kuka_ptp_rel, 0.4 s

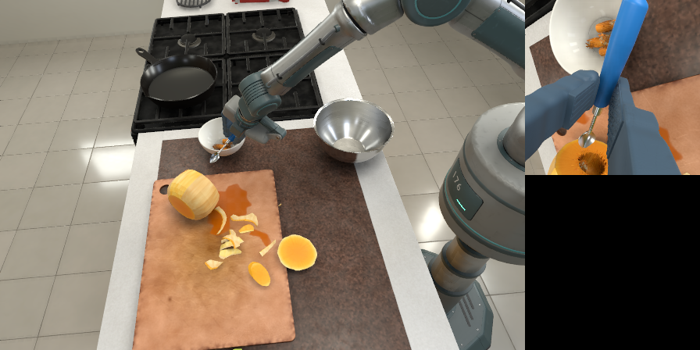R joints 9 53 81 -41 30 -28, 742 -201 1057, 29 -38 -88, -71 53 -46, 14. Torso joints 375. Camera 693 546 1792, -1 -63 -77, -100 8 -4

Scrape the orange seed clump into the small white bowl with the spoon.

PTP_REL {A1 -0.79, A2 3.67, A3 -1.80, A4 -4.87, A5 -1.44, A6 4.31}
GRIP(0.3)
